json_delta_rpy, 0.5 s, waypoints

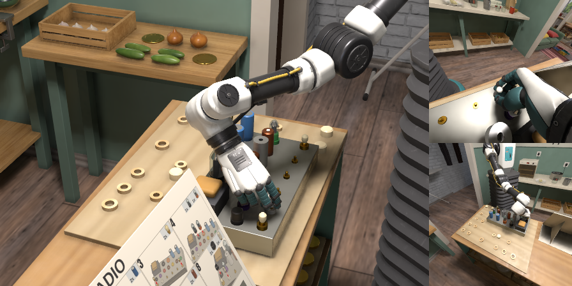R 515 -124 83, -36 10 -93, 22 98 2, 0, tips 15 39 123, 27 61 127, 5 47 120, -10 43 56, -22 42 51. Base. Camera 1200 669 882, -48 -69 -53, -82 57 0

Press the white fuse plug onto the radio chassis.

{"arm": {"position": {"x": -0.5, "y": -0.8, "z": -1.7}, "rotation": {"roll": -0.1, "pitch": 0.0, "yaw": -0.1}, "grip": 0.28, "thumb": {"thumb_x": 0.2, "thumb_y": -10.2, "thumb_z": 1.0}, "index": {"index_x": -2.6, "index_y": 8.8, "index_z": -2.7}, "middle": {"middle_x": 0.9, "middle_y": 24.8, "middle_z": 4.7}, "ring": {"ring_x": 0.0, "ring_y": -1.8, "ring_z": 5.4}, "little": {"little_x": 1.1, "little_y": -2.7, "little_z": 4.7}}}
